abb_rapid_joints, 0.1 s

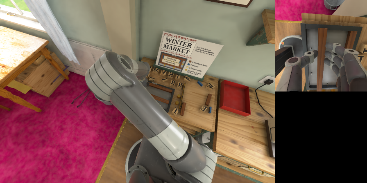R joints -78 52 -46 114 50 45 -17, 444 328 74, 5 3 -100, 100 -3 5, 20, tips 0 -22 175, 30 22 177, 0 22 177, -30 22 177. Torso joints 885. Base. Camera 2 180 877, 46 17 -87, 35 -94 0
MoveAbsJ [-78.5,51.5,-46.1,113.7,49.6,45.5,-17.4], vmax, fine, tool0;
g_MoveTo 20.0;
Set_thumb [0.0,-21.7,174.5];
Set_index [30.3,21.5,177.2];
Set_middle [0.0,21.6,177.2];
Set_ring [-30.3,21.7,177.1];
Set_torso [885.1];
Set_base [0.0,0.0,0.0];

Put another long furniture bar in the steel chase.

MoveAbsJ [-77.7,52.6,-44.8,113.6,51.2,44.1,-17.9], vmax, fine, tool0;
g_MoveTo 5.5;
Set_thumb [0.0,-10.0,169.6];
Set_index [30.3,14.3,175.2];
Set_middle [0.0,14.2,175.1];
Set_ring [-30.3,15.5,175.2];
